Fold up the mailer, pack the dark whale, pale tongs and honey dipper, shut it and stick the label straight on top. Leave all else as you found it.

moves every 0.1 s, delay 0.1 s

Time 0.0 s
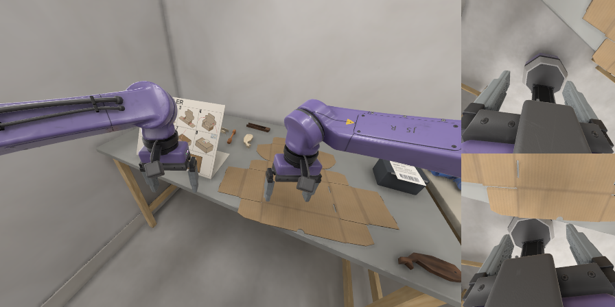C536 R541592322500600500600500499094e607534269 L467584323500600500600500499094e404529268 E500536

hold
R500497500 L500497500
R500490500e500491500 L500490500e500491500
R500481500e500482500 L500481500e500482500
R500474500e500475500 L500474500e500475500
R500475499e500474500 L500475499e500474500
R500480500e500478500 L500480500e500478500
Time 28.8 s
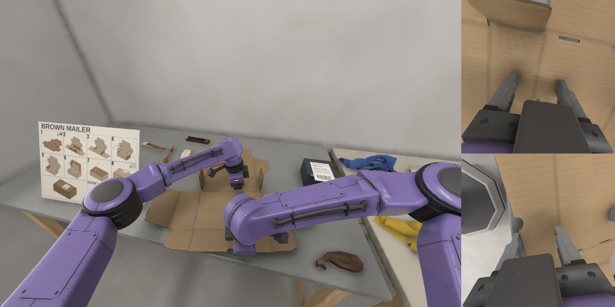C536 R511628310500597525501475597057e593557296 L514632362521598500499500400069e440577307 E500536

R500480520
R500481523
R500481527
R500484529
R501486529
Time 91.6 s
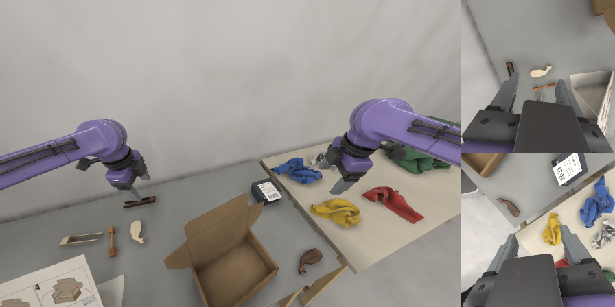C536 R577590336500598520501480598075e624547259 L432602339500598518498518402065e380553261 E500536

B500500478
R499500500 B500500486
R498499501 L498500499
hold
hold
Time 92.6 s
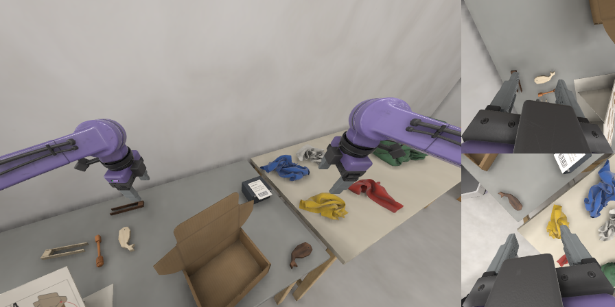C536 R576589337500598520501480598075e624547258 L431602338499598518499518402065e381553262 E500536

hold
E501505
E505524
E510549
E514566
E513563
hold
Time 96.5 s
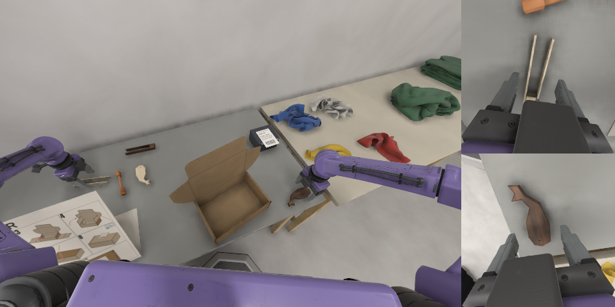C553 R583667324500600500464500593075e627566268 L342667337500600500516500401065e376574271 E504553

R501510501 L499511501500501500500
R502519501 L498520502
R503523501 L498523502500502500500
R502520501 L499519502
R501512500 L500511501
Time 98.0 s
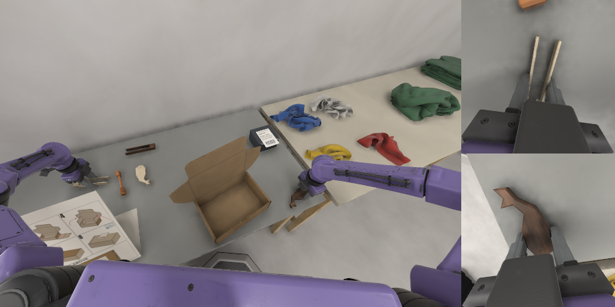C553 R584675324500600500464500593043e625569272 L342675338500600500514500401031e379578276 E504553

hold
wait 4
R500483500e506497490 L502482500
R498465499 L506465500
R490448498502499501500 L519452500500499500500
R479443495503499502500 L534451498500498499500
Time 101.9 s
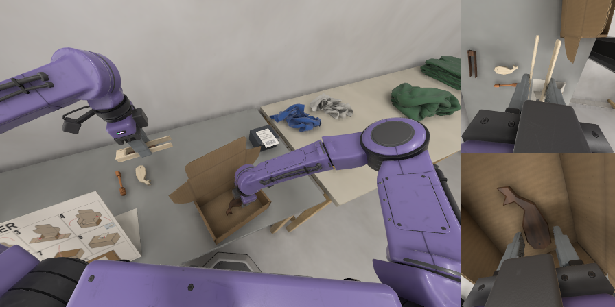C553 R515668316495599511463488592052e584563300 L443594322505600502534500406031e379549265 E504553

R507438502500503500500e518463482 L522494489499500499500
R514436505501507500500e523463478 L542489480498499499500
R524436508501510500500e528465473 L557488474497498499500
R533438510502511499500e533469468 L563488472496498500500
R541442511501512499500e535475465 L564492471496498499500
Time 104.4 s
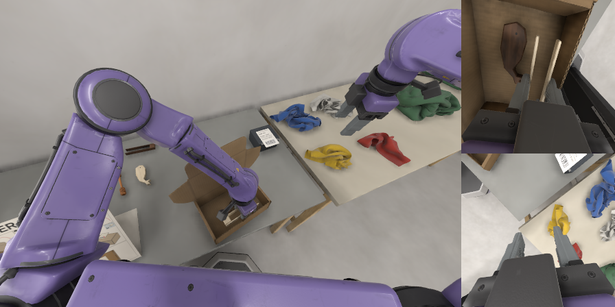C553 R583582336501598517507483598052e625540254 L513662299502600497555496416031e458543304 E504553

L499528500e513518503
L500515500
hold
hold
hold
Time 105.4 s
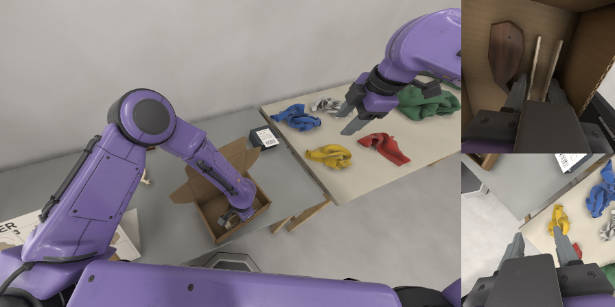C553 R583582336501598517507483598052e625540254 L513674299502600497555496416040e464550305 E504553

L500479500
L500460501
L500445500e473466492
L499441498500501500500e469467491
L494439493500504500500e465467488
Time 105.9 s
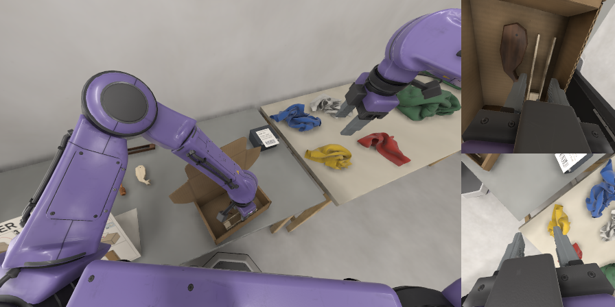C553 R583582336501598517507483598052e625540254 L513660299502600497555497416040e459543303 E504553

L489439488500508500500e462467484
L482438484500512501500e456468481
L477438482500515501500e451472479
L471439483500517501500e445477478
L466441486499518501500e440484476
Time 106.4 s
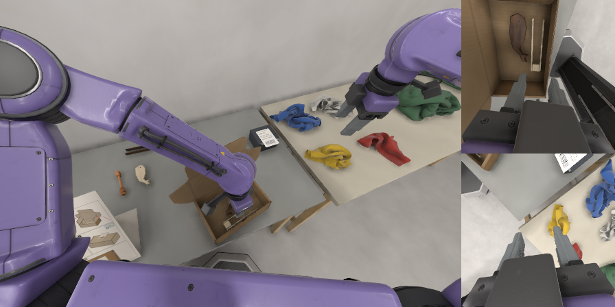C553 R583582336501599517507483598052e624540254 L506632293502600498541497409040e441528296 E504553

L461443491499519501500e435491474
R499500500 L456447495499520501500e433499471
L450452501500521501500e431508469
L445458505500522501500e431517468
L441465511500522501500e433527468
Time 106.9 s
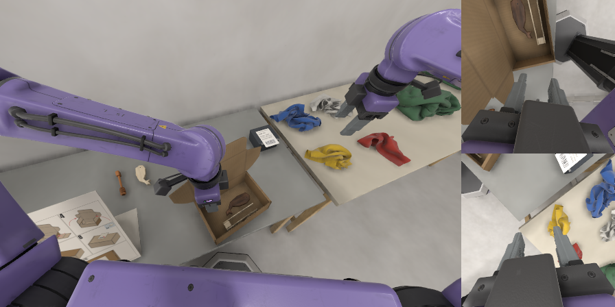C553 R583582336501599517507483598052e625540254 L488608291501600498512498401040e412524284 E504553

L438473516500522501500
L436482521500521501500
L435490524500520501500
L435498527500519502500
L435505528500519502500
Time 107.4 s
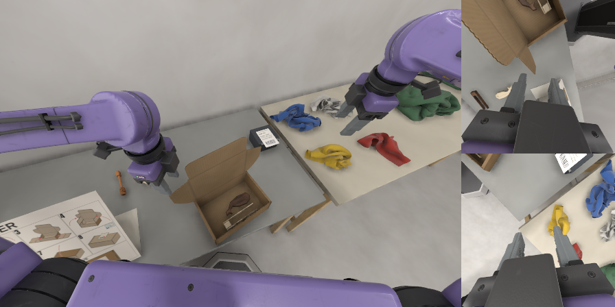C553 R583582336501598517507483598052e625540254 L461598299501600498480498402040e385540269 E504553

L436511529500518502500
L437517530500517501500
L439522530500516501500
L440526529501516501500
L442530528501515501500
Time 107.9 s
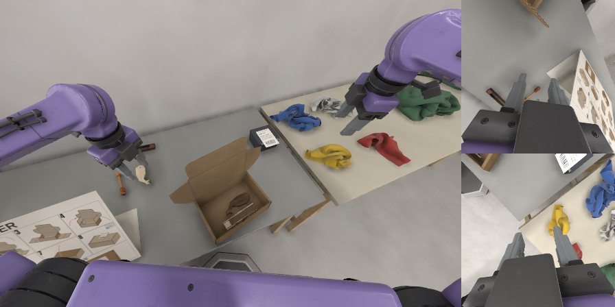C553 R583582336501598517507483598052e625540254 L433604312501600498454498411040e373562258 E504553

L443533527501515501500
L444537526500514501500
L445540525500514501500
L447543524501513501500
L449546522501513501500
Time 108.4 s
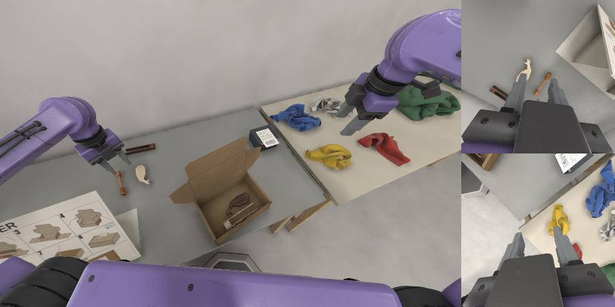C553 R583582336501598517507483598052e625540255 L409620324501600498436499423040e370575251 E504553

L451548520501512501500
L452550518501512501500
L454552517501512501500
L455554515501512501500
L459556512501511501500
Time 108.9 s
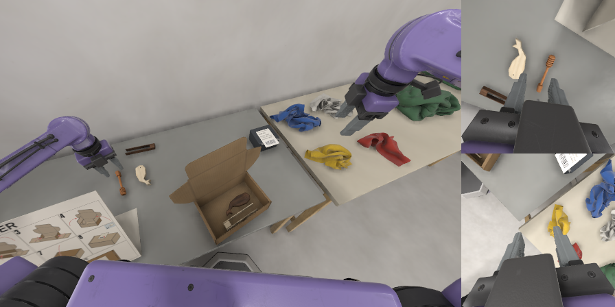C553 R583582336501598517507483598052e625540255 L388641332501600499423500437040e370577251 E504553

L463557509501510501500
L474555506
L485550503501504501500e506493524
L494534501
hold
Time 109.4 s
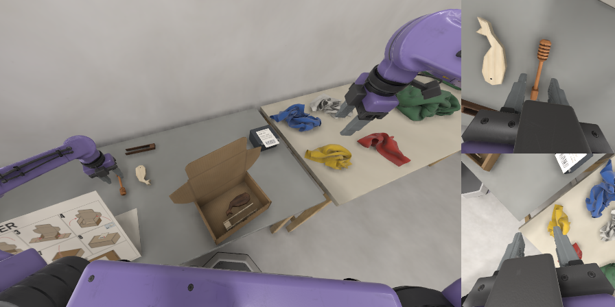C553 R583582335501598517507483598052e625540254 L376665336500600499416500446040e372571261 E504553

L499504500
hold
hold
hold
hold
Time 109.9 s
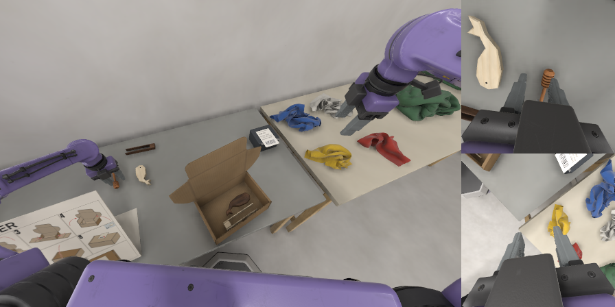C553 R583582336501598517507483598052e625540255 L376667336500600500416500446040e373571263 E504553

L490502506
L481504512
L477509516
L481515514
L488519509
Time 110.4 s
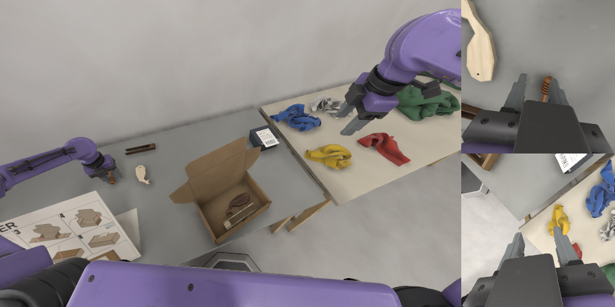C553 R583582336501598517507483598052e625540255 L370669340500600500416500446040e375570268 E504553

L495519504
L498517500
L498517500
hold
hold
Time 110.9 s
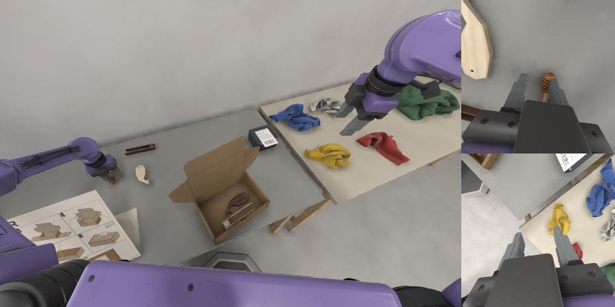C553 R583582336501598518507482598052e623540256 L367671343498600500416498446040e376571275 E504553

hold
L496504499
L494492500
L488487507501499498500
L481485515501498498500
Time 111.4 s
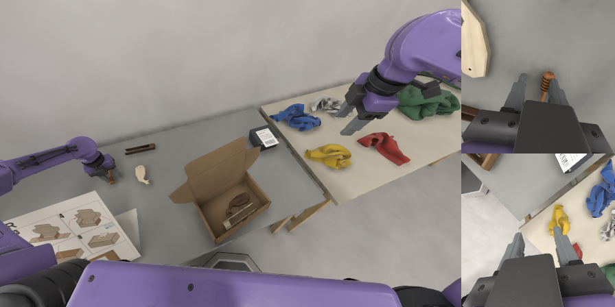C553 R583582335501599517507483598052e625540254 L367670341499600499416499446040e377570272 E504553

L476489520500497499500
L475495522500497500500
L481500518
hold
hold
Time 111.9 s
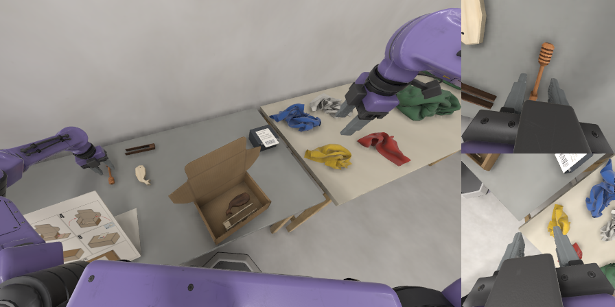C553 R583582335501598517507483598052e624540254 L358667350500600499418500443040e381571280 E504553

hold
hold
hold
hold
L499511500500503500500
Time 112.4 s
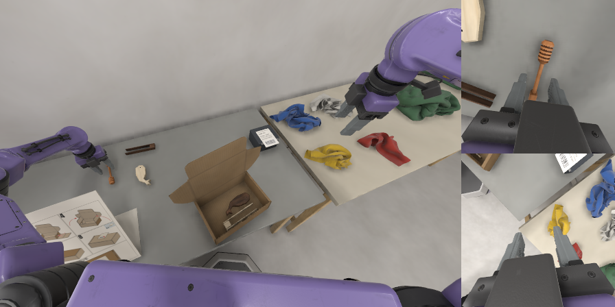C553 R583582336501598517507483598052e624540255 L357667350500600500418500443040e381572281 E504553

L498520499500505500500
L499524499500505500500
L499519500
L500512500
hold
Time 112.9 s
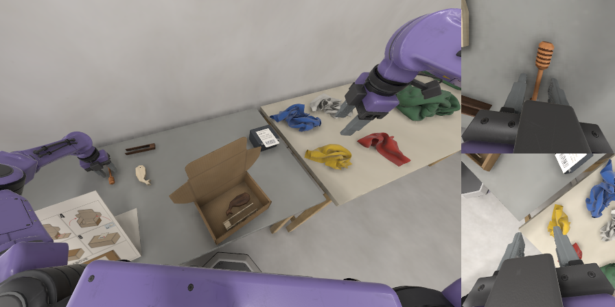C553 R583582335501598517507483598052e625540254 L357675350500600500415500447040e383576283 E504553

hold
hold
hold
L500500500500500500460
hold
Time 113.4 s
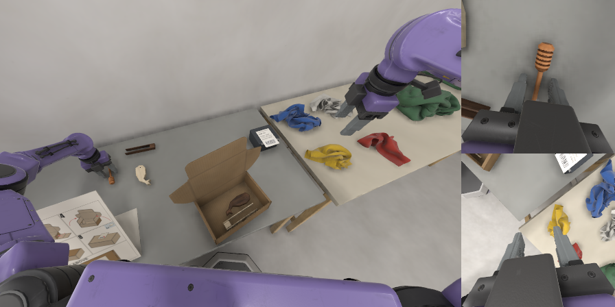C553 R583582336501598517507483598052e625540255 L357675350500600500415500447040e384576283 E504553

hold
hold
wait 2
L500482501
L502464501501499500500
L509446501502494499500e484474474
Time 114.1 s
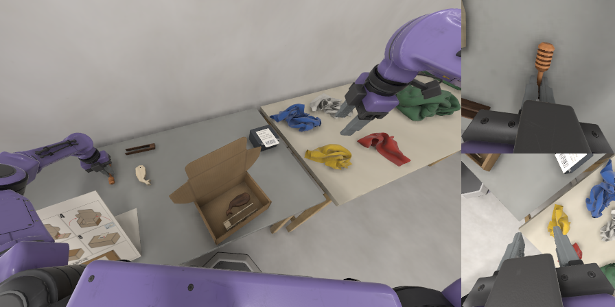C553 R583582335501598517507483598052e625540254 L357674350500600500415500447007e383576283 E504553

L518440499502489498500e483476469
L527438499502484498500e484481467
L534440499503482497500e486486469
L542444499503481497500
L547448498503481497500
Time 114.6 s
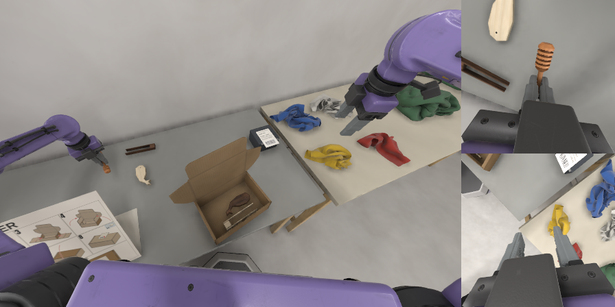C553 R583582336501599517507483598052e625540255 L365649350502600504425504434007e376566270 E504553

L551451496502481497500
L554454495502481497500
L556457495502481497500
L558460496502482498500
L559461496502482498500
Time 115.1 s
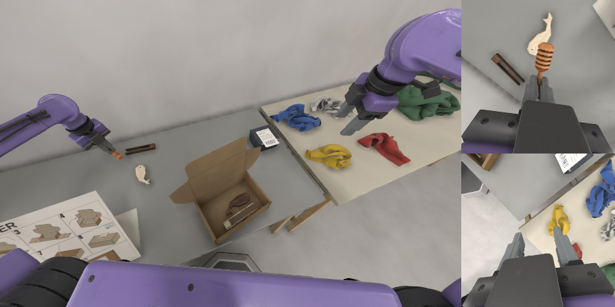C553 R583582336501599517507483598052e625540255 L388627349503599510447510416007e373563261 E504553

L559462496502483498500e506479505
L560462495502484497500e509475508
L559462496502484498500e513469511
L559461496502485498500
L559460497501485498500
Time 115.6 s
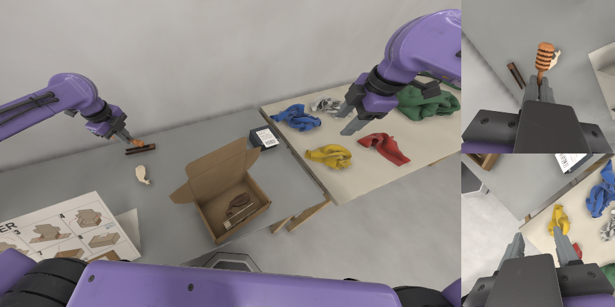C553 R583582336501598517507483598052e625540255 L414610347503599515471515405007e376553263 E504553

L558459497501486498500
L554460498501486498500
L537472499
L519486500500495499500
L504497500500499499500
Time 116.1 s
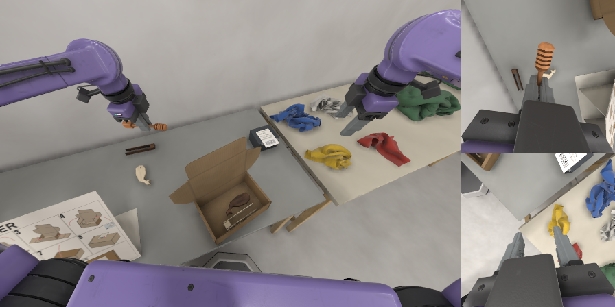C553 R583582335501598517507483598052e624540255 L437593346501599517492517402007e387535268 E504553

hold
hold
L500500500
hold
hold
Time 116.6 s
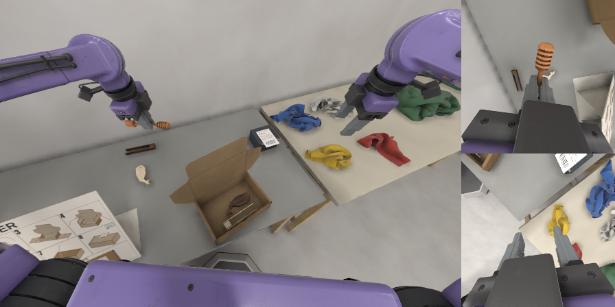C553 R583582335501598517507483598052e625540254 L438592346501599517493517402007e389534268 E504553

L501499500
hold
hold
hold
hold
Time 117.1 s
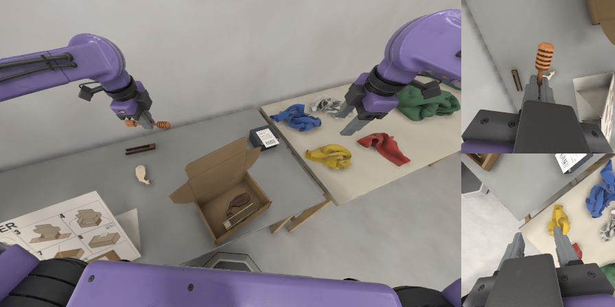C553 R583582336501598517507483598052e625540255 L439592346501599517493517402007e389534269 E504553

L500500500 B500500502
B500500507
B500500516
B500500526
B500500535
R498500500 L498500499 B500500542
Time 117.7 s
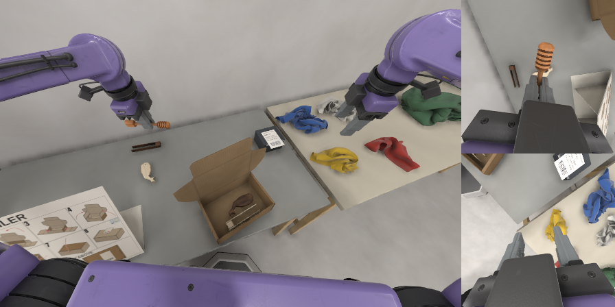C553 R583582336501598517507483598052e625540253 L439592346501599517493517402007e389534270 E504553

B500500550
B500500557
R499499500 L499500500 B500500564
B500500569
B500500574
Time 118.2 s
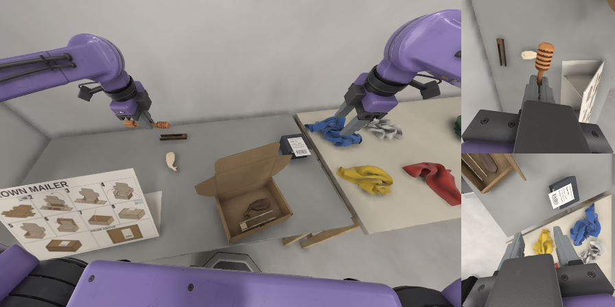C553 R583582336501599517507483598052e625540252 L438592345501599517493517402007e389534271 E504553

R499500500 L499500499 B500500579
B500500583
R499500500 B500500585
L499500499500499500500 B500500587
B500500588
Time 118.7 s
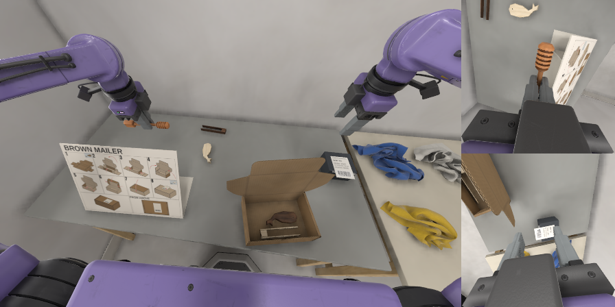C553 R583582336501599517507483598052e625540251 L438592345501599517493517402007e390534271 E504553

B500500589
L500499500 B500500588
B500500586
B500500583
B500500580
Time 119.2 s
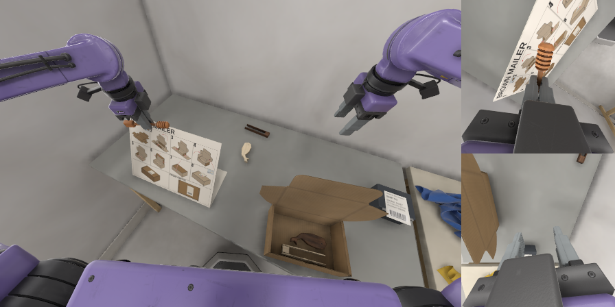C553 R583582336501599517507483598052e625540251 L438592345501599517494517402007e390534271 E504553

B500500575
B500500570
L501500500 B500500564
R501500499 B500500558
B500500550
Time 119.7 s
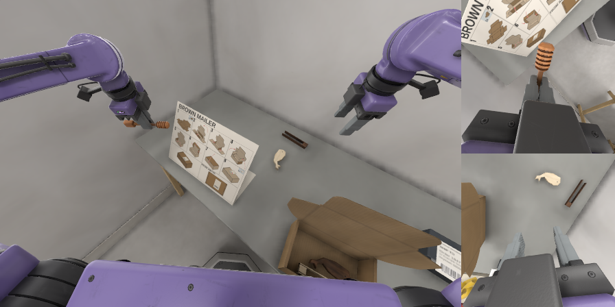C553 R583582336501599517507483598052e625540252 L438592345501599517494517402007e390534270 E504553

B500500543
B500500535
R502500500 L501500500 B500500527
B500500517
R502500499 L502500500500501500500 B500500509
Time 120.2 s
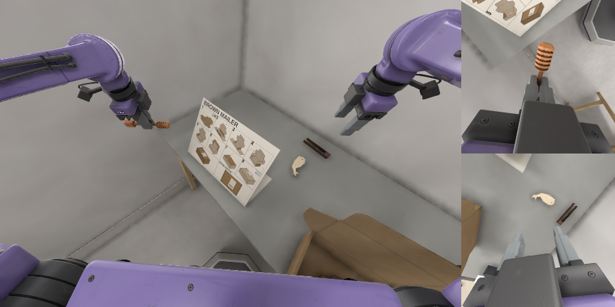C553 R583582336501599517507483598052e625540254 L438592346501599517494517402007e389534269 E504553

L502499500
hold
hold
L500500500
hold
hold
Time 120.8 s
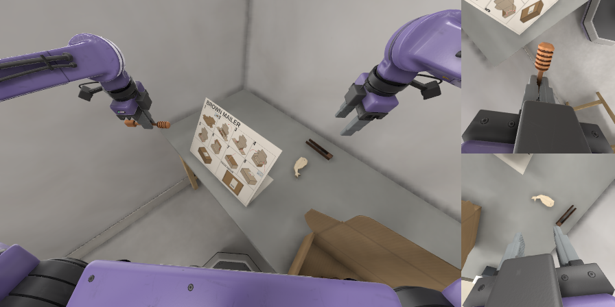C553 R583582335501598517507483598052e625540254 L439592346502599517493517402007e389534268 E504553

B499500500
B492500501
B481500502
B468500504
B456500505
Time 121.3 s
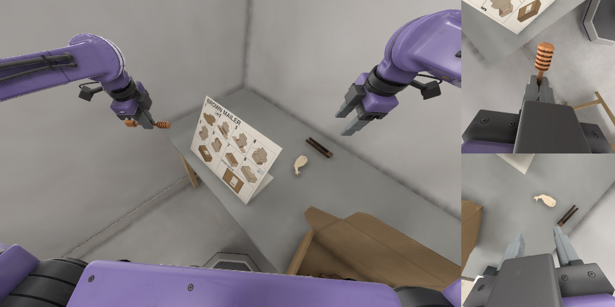C553 R583583335501599517507483598052e625540254 L439593345501599516493516402007e389534268 E504553

B446500506
B439500507
B434499508
B432499508
B431499507
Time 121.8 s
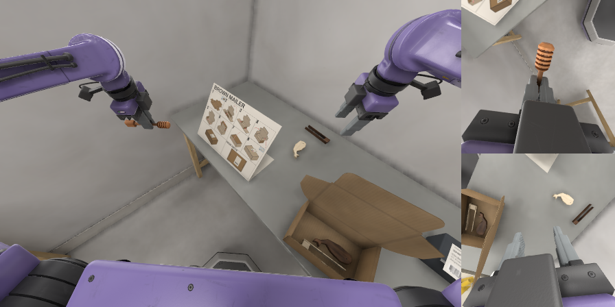C553 R583582335501599517507483598052e625540257 L439592346501599517493517402007e389534272 E504553

B433500505
B438500506
B445500506
B454500506
B465500504
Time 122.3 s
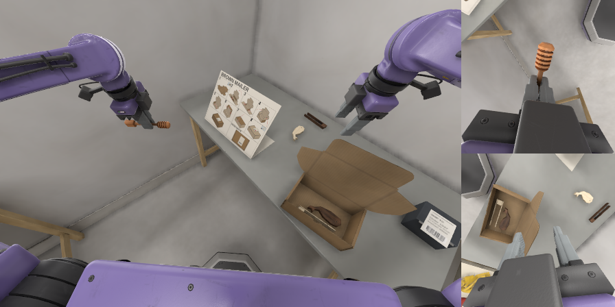C553 R583582336501598518507482598052e625540258 L439592346501598517493517402007e389534272 E504553

B477500503
hold
hold
hold
hold
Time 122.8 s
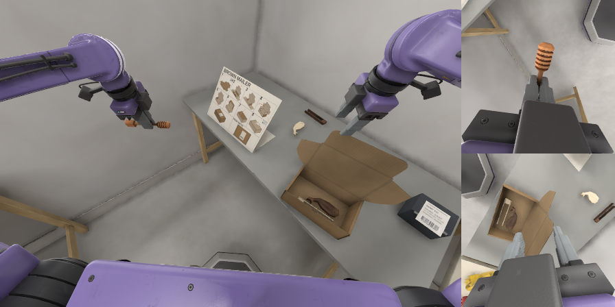C553 R583582336501598517507483598052e625540255 L439592346502599517493517402007e389534269 E504553

hold
hold
hold
hold
hold
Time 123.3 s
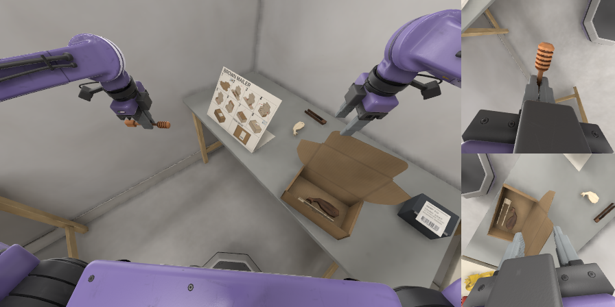C553 R583582336501598517507483598052e625540255 L439592346502599517493517402007e389534269 E504553

hold
hold
hold
B500500498
B499500489
